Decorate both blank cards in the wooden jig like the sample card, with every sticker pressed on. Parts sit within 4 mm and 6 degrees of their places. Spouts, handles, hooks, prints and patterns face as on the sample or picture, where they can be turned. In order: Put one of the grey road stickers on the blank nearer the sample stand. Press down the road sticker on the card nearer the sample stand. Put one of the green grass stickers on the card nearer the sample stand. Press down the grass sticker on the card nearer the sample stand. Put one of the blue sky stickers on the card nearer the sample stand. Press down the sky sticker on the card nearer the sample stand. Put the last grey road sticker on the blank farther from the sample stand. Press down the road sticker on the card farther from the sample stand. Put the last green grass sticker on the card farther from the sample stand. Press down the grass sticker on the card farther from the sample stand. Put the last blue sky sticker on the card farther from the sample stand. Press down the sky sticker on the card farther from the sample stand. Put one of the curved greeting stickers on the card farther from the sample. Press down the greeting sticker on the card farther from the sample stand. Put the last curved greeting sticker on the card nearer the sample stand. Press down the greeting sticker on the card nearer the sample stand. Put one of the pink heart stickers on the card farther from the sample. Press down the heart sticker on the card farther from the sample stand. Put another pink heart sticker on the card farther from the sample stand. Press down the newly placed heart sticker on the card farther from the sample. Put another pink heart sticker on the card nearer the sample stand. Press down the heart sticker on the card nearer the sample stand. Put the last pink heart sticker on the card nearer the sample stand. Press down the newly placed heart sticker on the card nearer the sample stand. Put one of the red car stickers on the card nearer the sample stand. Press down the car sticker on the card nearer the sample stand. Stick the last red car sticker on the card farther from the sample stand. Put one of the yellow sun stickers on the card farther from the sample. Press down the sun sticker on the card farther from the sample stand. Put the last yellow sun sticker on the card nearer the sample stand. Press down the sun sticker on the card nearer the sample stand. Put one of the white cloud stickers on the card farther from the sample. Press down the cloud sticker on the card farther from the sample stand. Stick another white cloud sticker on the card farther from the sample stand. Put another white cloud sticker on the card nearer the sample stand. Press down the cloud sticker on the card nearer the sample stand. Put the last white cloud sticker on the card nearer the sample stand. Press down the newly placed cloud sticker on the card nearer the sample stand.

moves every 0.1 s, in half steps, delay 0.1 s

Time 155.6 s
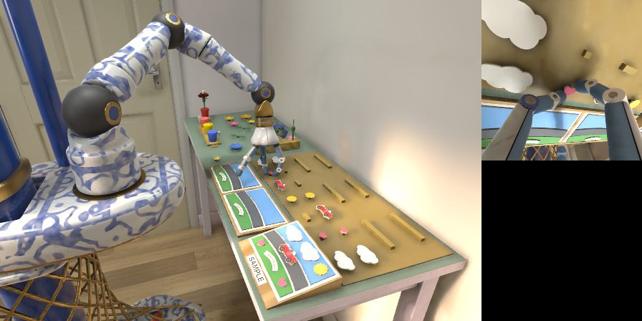C526 R517614463503597476515475404079t500499643i526515647m403556627e449507471

Ri496499499
hold
Ri497499500
Ri499500500
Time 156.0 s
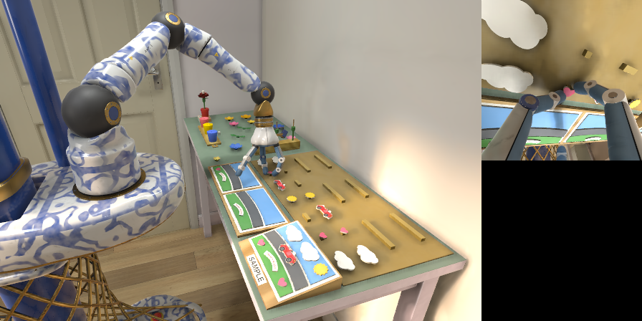C526 R517614463503597476515475404078t500499643i524515646m403556627e449507471

hold
Ri499499500
hold
hold
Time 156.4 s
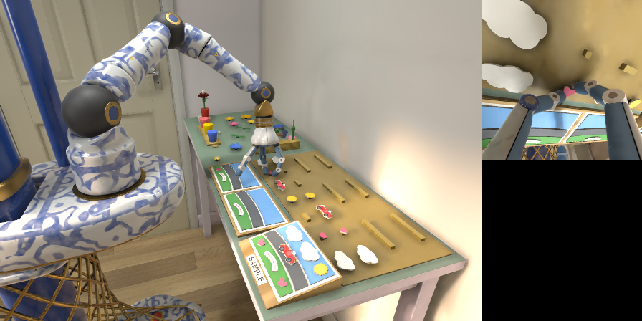C526 R517614463503597476515475404079t500499643i525515647m403556627e449507471

R500496498
R500492498
R500484500
R500482500
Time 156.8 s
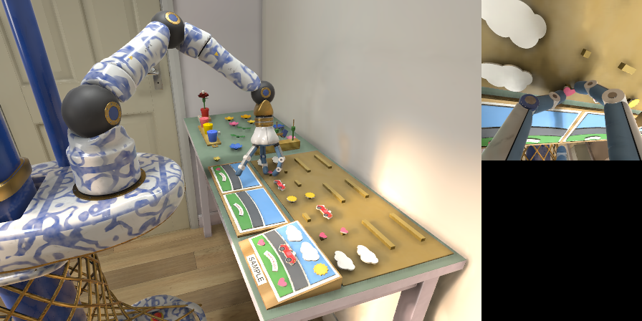C526 R517613463503597476515475404079t500499643i525515647m403556627e449506470

R498486500
hold
hold
hold
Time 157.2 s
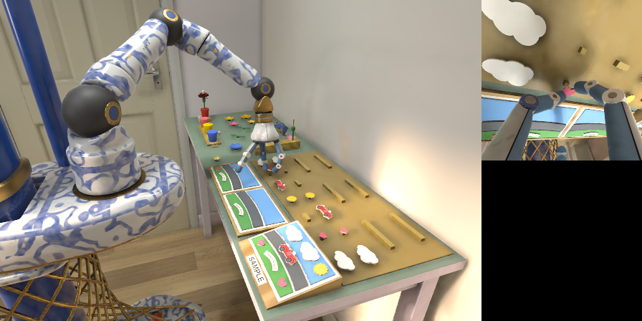C526 R517611463503597476515475404079t500499643i525515647m403556627e448505470

R489486494
R474474486500498500500i499499500
R448474472500496500500
R425484461500494500500
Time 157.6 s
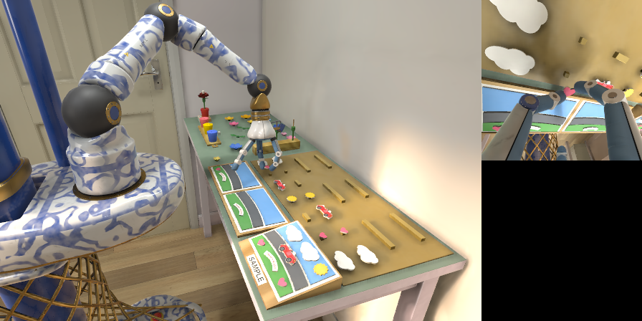C526 R513608461503597476516476404079t500499643i525515647m403556627e446502469

R410492454e438450483
R406496452500496500500i499500500e438454481
R406500454500496500500
R412506455498496502500
